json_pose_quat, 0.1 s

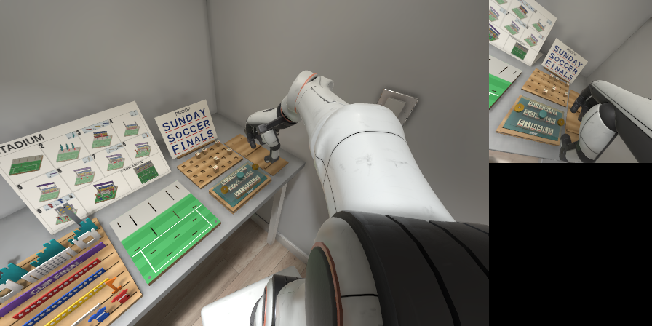R 484 -126 169, 1 -1 -100, 99 16 0, 36, tips 20 27 165, 21 107 167, 9 62 105, -14 57 94, -30 56 85. Camera 16 125 637, 66 -27 -70, -38 -92 0
{"arm": {"position": [0.484, -0.126, 0.169], "rotation": [0.004, 0.648, 0.762, 0.000], "gripper": 0.036, "thumb": [0.020, 0.027, 0.165], "index": [0.021, 0.107, 0.167], "middle": [0.009, 0.062, 0.105], "ring": [-0.014, 0.057, 0.094], "little": [-0.030, 0.056, 0.085]}}

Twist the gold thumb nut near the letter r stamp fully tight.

{"arm": {"position": [0.456, -0.118, 0.168], "rotation": [-0.002, 0.647, 0.763, -0.002], "gripper": 0.037, "thumb": [0.020, 0.026, 0.166], "index": [0.021, 0.107, 0.168], "little": [-0.030, 0.056, 0.084]}}
